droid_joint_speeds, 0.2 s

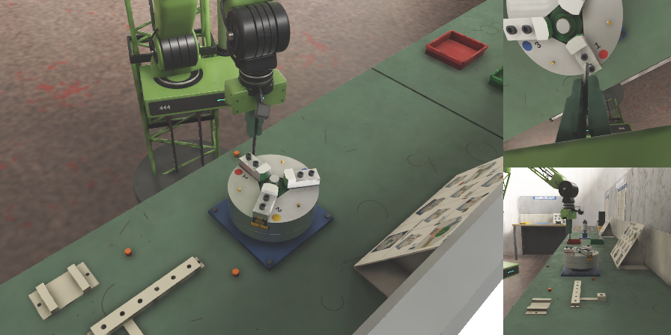R joints -8 19 107 0 54 -1, 721 92 213, 0 0 -100, 15 -99 0, 5. Torso joints 567. Base. Camera 1393 -103 838, -67 19 -72, 25 97 2

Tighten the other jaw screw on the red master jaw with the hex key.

[0.01, -0.01, 0.01, 0.00, 0.00, -1.52, 1.00, 0.000, 0.000, 0.000, 0.00]
